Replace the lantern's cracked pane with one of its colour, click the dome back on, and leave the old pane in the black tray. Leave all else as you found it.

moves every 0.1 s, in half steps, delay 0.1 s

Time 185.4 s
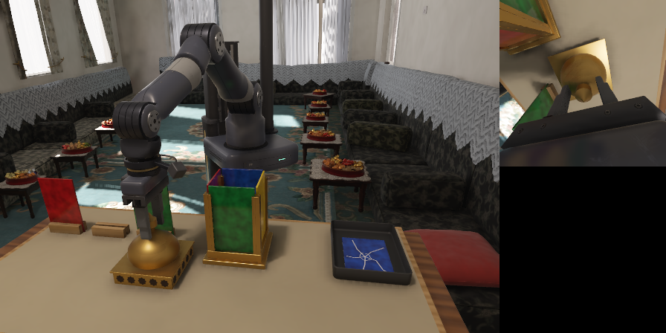C520 R449591410500600500482500402050e471502485

R501500503500500500460
R501500503500500500460
hold
hold
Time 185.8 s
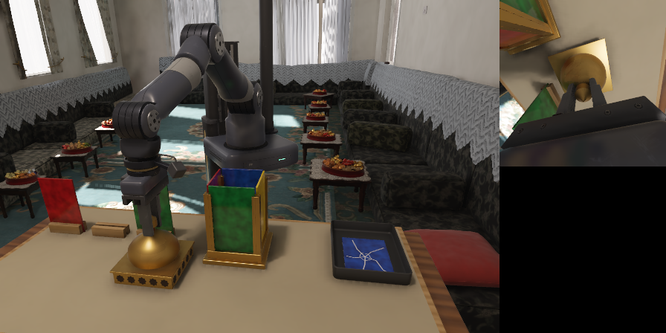C520 R449591410500600500483501402028e471502484

hold
hold
R501480503
R501460503
R500452500
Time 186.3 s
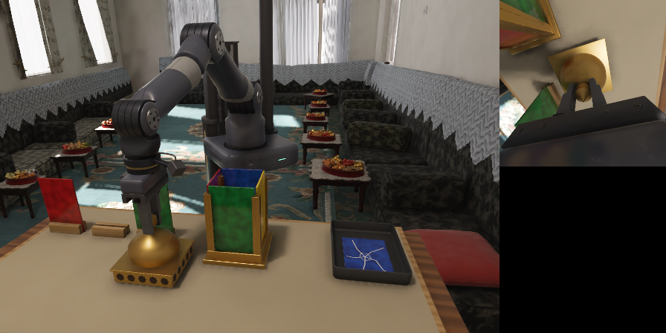C520 R449588410501600501483501402028e471501485

R499464502
R501478503
hold
hold
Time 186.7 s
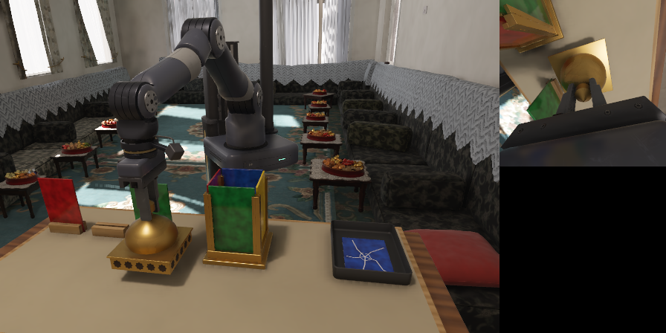C520 R449582410501600500482500402028e472498487

hold
R501478503
R501452503
R503424502
R507410504
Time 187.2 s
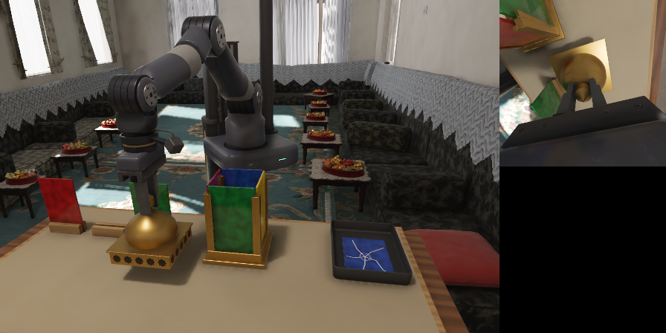C520 R449577410501600500483501402027e472497487

R511400505
R515398507
R524400511
R534404514
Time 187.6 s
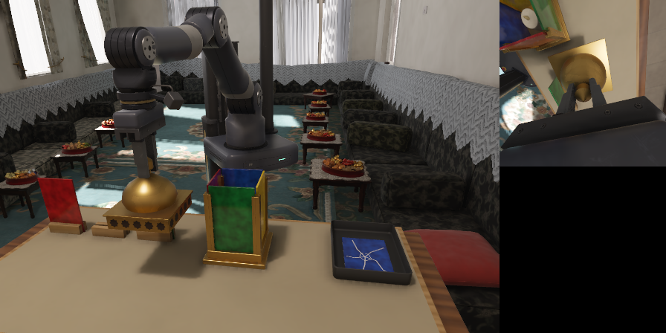C520 R451556410500600501482501402027e474491491

R549412520
R564426527
R579452532
R591478537
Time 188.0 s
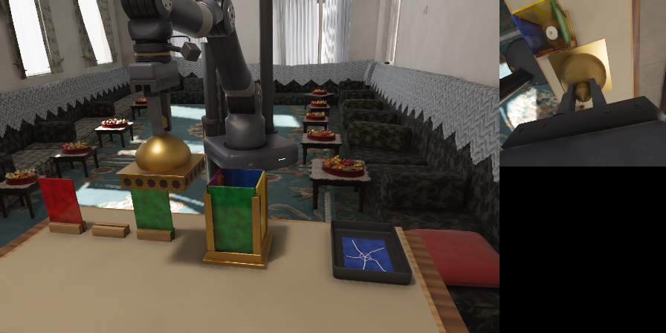C520 R462538414500600500482500402027e480484496

R597500538
R595510537
R590520534
R579526532
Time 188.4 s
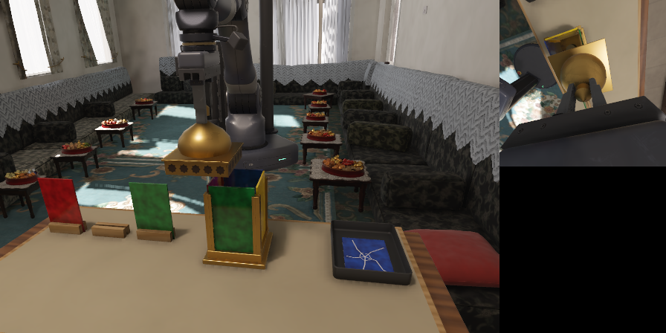C520 R482536422500600500482500402028e489475505

R551528521
R526528512
R508520505
hold
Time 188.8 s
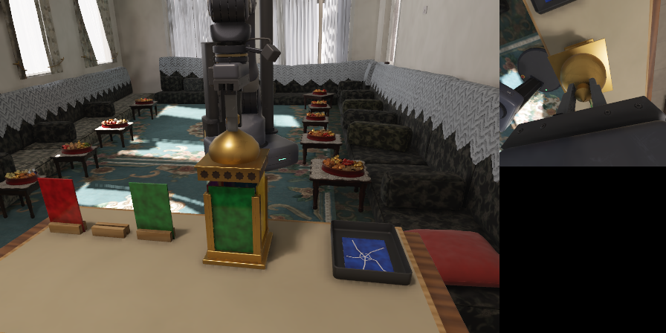C520 R494542426500600500482500402028e494472509

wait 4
R499500502
hold
hold
R498516503
R500532504
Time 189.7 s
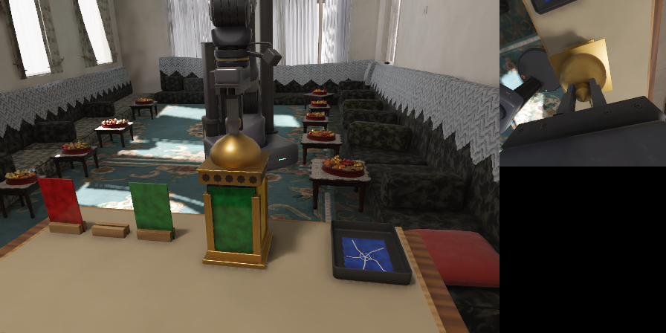C520 R494543426500600500483501402027e494472509

R500532504
R501524503
R499518502
R499514502
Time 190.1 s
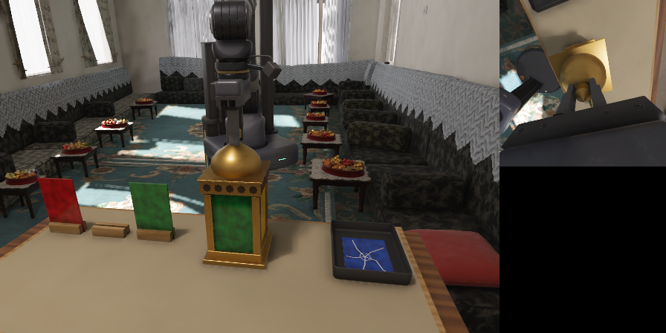C520 R494550426500600501483501402027e494472508

R501508503
hold
hold
R499502502
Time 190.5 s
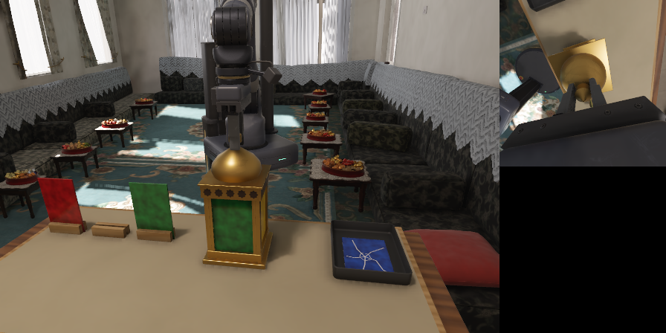C520 R494551426500600500483501402027e494473508

R499504502
R499510502
R499520502
R499528502
R499534502
R499536502
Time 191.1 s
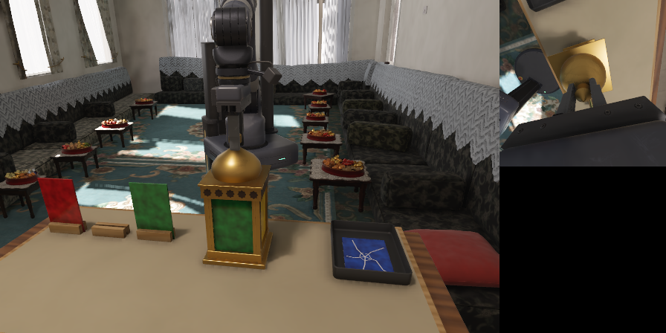C520 R494552426500600500483500402028e494473507

hold
hold
R498512503
R498498503
R498494503
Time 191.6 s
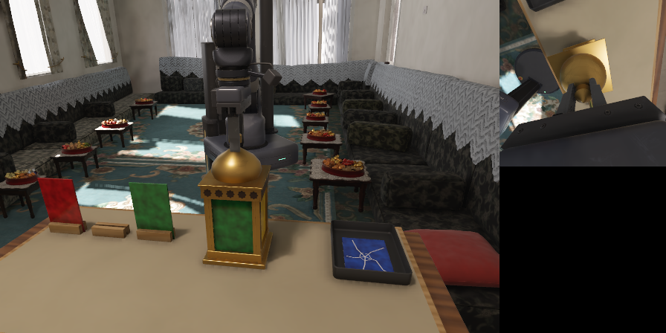C520 R494552426500600500483500402028e494473507

hold
hold
R498494503500502500517
hold
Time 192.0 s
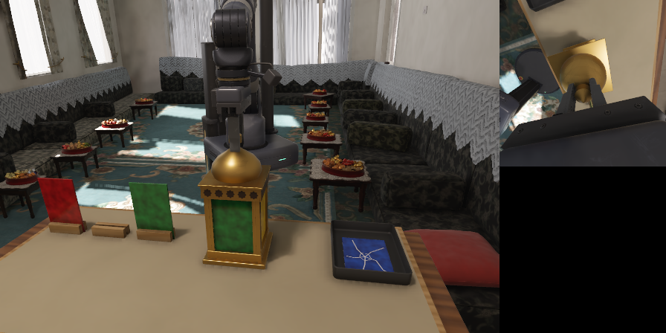C520 R494552426500600500483500402028e494473508

R501498503500500500500
hold
R499488502500500500511
R499464502
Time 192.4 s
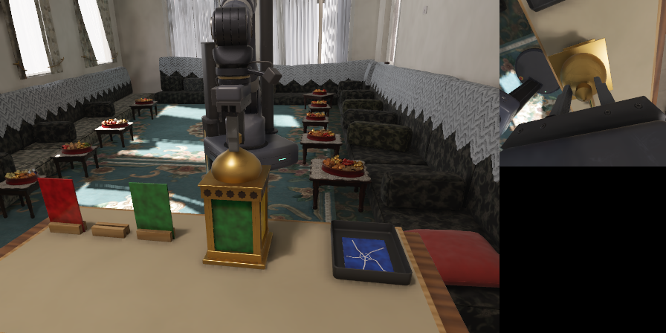C520 R494551426500600500482500402049e494473508

R500440504500500500519
R501426510
R500430526500500500524
R499448549
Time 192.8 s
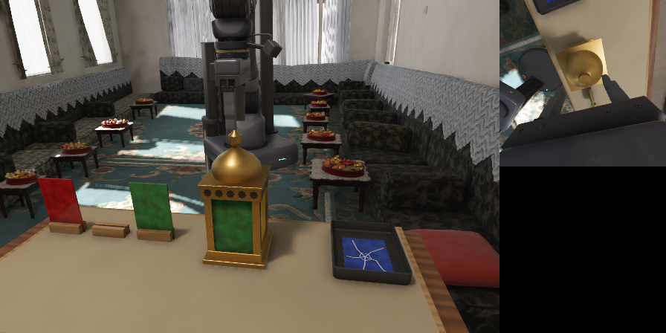C520 R494538428500600500482500402077e494471511

R500466571500500500523
R499482583
R500490578500500500513
R500496559
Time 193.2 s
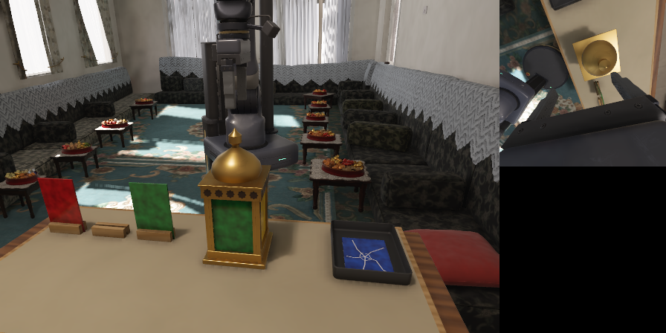C520 R494531443500600500482500402108e494463524

R499498535
hold
hold
hold
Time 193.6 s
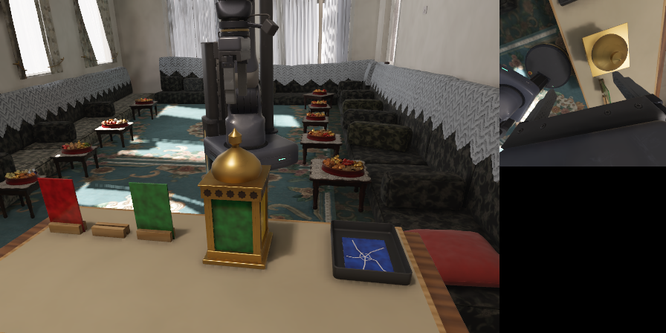C520 R494530449500600500482500402110e494460533

hold
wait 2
R500504500
hold
hold
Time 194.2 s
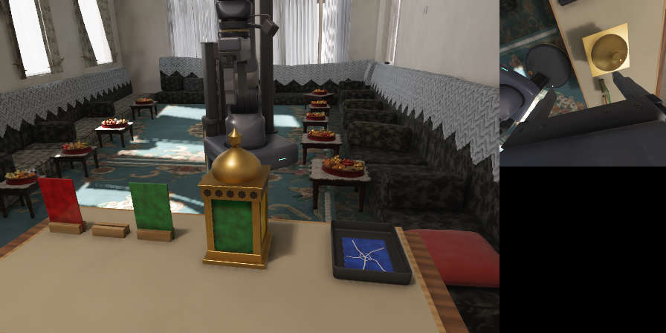C520 R494530449500600500482500402110e494461532

hold
hold
hold
hold
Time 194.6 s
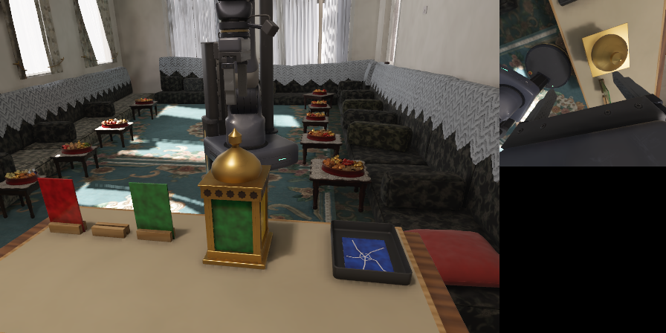C520 R494530449500600500482500402110e494461532

hold
hold
hold
hold
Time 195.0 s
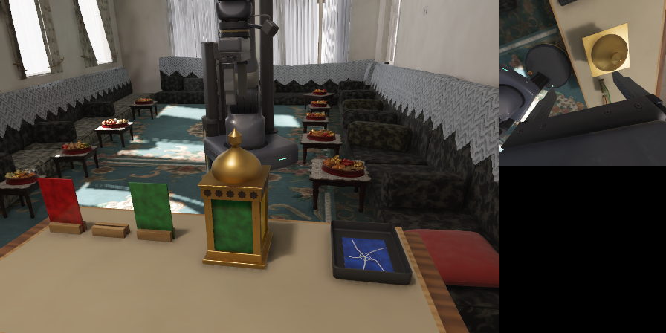C520 R494530449500600500482500402110e494461532

done
